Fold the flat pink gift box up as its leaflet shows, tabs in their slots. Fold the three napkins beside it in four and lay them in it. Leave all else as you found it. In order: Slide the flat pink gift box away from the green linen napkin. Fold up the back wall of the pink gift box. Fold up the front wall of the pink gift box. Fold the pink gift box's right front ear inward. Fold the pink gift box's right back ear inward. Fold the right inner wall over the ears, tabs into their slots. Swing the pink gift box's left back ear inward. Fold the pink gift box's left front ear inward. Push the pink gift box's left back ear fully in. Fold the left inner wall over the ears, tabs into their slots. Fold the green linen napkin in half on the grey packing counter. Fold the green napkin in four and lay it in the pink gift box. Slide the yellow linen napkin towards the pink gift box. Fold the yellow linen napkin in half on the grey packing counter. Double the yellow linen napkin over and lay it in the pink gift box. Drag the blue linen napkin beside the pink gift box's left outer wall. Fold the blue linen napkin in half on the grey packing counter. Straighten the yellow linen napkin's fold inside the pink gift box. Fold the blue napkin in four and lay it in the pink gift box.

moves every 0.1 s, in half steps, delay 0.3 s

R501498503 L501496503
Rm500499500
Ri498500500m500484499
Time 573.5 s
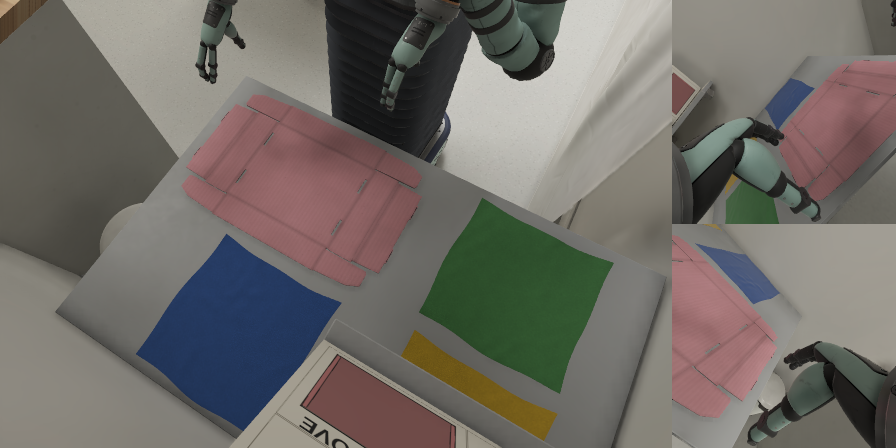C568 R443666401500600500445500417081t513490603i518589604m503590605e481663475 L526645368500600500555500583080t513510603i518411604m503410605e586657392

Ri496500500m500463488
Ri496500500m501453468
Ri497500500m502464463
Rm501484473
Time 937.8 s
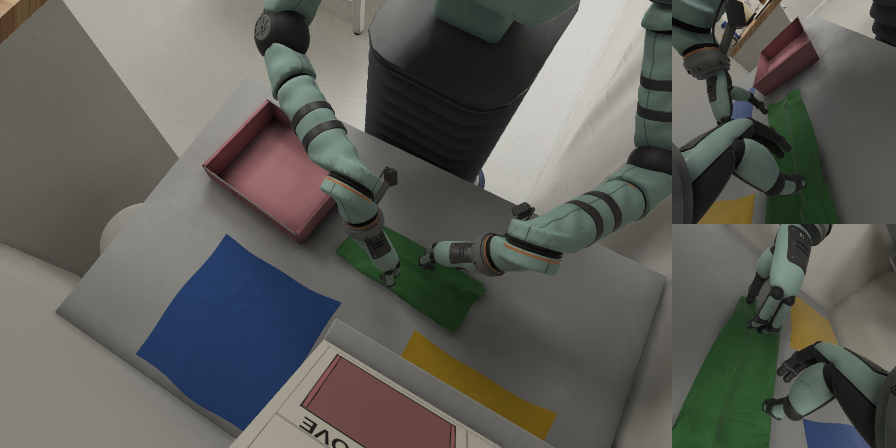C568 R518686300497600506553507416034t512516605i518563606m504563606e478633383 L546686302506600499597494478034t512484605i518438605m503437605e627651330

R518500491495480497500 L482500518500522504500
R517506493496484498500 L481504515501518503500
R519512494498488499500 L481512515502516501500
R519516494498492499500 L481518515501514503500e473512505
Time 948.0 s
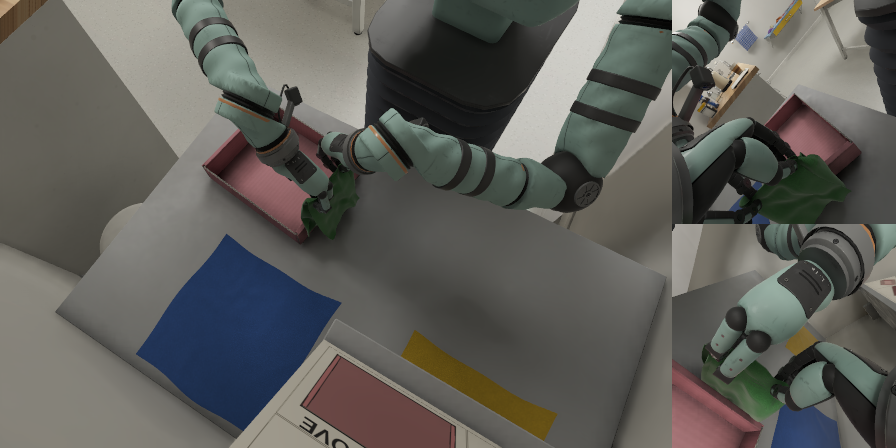C568 R487662324500600500573500432000t513535602i517547605m504548604e442615406 L498662339500600500581500442000t514464603i518453605m504453604e583644321

R468508529 L468508529e471488504
R466510528 L468510529e472480493
R467514526 L470512525e472478493
R468516524 L470516525e472480498
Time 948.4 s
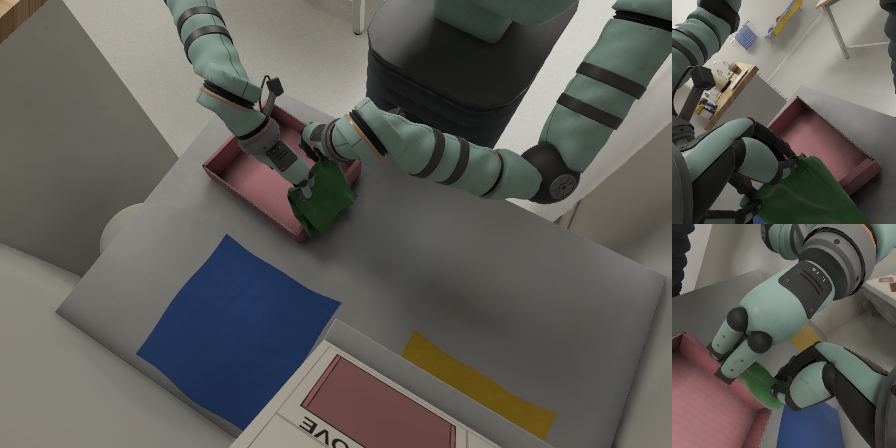C568 R480664331500600500573500432000t513535602i517547605m504548604e440616414 L490665345500600500581500442000t514464603i518453605m504453604e576643324

R469516527 L470516525e472482502
R471516528 L472516526e472492511
R470518525 L472518524
R472520524 L472520524
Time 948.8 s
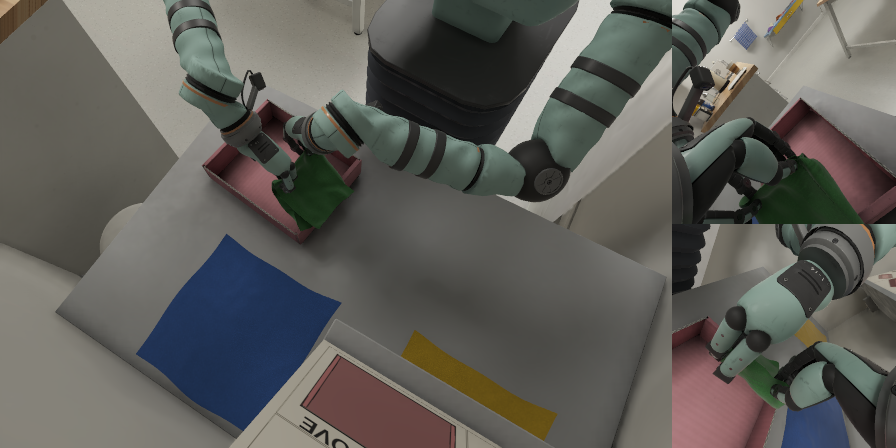C568 R472668336500600500573500431000t513535602i517547605m504548604e438617421 L482669351500600500581500442000t514464603i518453605m504453604e570638323

R473520523 L475520523
R474522521 L476520522
R474520521 L476520522
R476520522 L476520522
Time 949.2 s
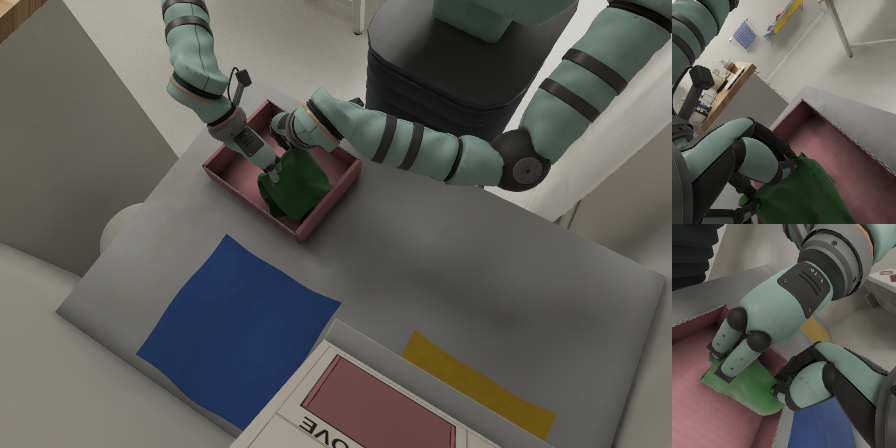C568 R465673342500600500573500432000t513535602i517547605m504548604e437618427 L476674356500600500581500442000t514464603i518453605m504453604e564638328

R477522520 L476520522e473490518
R479522521 L479520521e473482509
R480520519 L480520517e475480506
R480520517 L483518516e474480507
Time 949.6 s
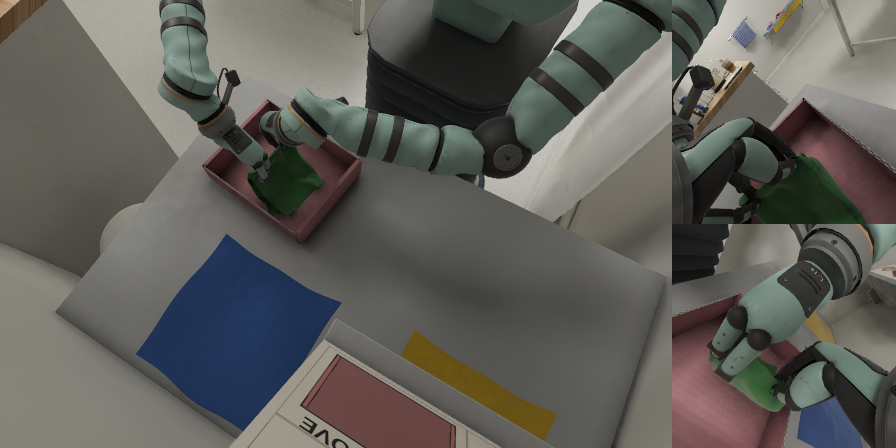C568 R459679346500600500573500432000t513535602i517547605m504548604e438620431 L470679361500600500581500442000t514464603i518453605m504453604e559637333

R481520515 L483518516e473480509
R484520514 L484520514e474480512
R486520515 L486520515e475482514
R487518514 L487516514e474484516
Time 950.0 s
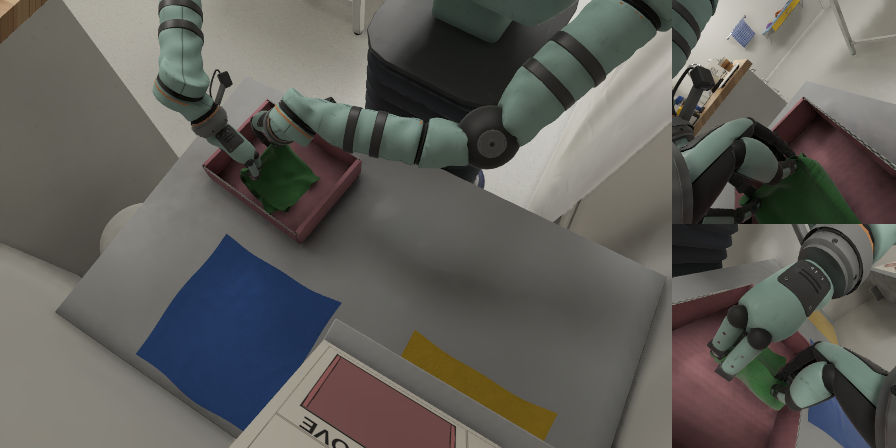C568 R454684350500600500573500432000t513535602i517547605m504548604e438622434 L465684364500600500581500442000t514464603i518453605m504453604e553633334

R488518512 L488516512e475484519
R488516512 L488516512e478488523
R488514512 L488514512e478490527
R488514512 L490512511e480492528
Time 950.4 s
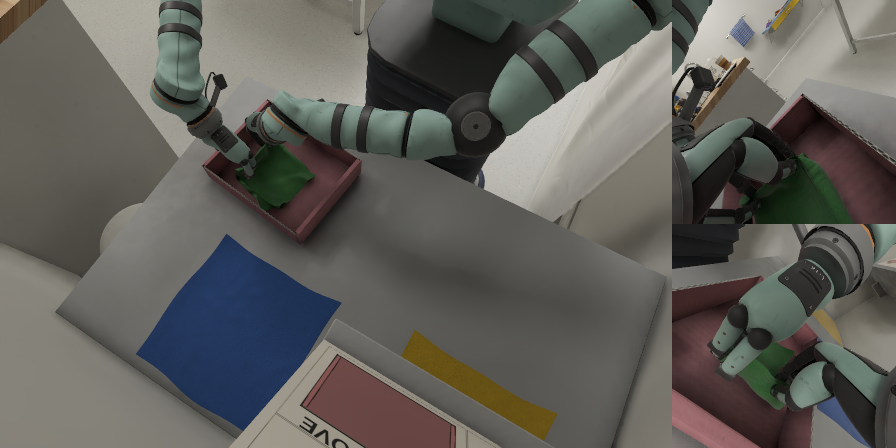C568 R450689353500600500573500432000t513535602i517547605m504548604e439624436 L461689367500600500581500442000t514464603i518453605m504453604e548629337

R490510511 L493508510e483494525
R496504507 L496504507e489496519
hold
R503498499
